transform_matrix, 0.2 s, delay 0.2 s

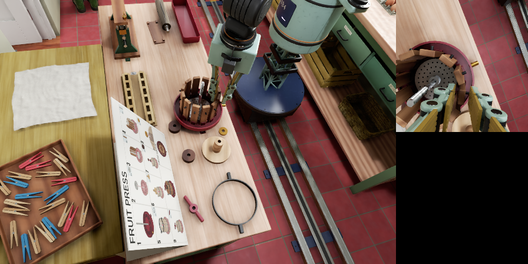R 617 470 146, 0 0 -100, -87 50 0, 24. Camera 889 944 816, -21 -45 -87, -96 25 11
matrix: -0.500 -0.866 0.003 0.617 -0.866 0.500 -0.002 0.470 0.001 -0.004 -1.000 0.146; gripper: 0.024

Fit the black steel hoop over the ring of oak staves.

matrix: -0.500 -0.866 0.002 0.617 -0.866 0.500 -0.001 0.471 0.000 -0.002 -1.000 0.152
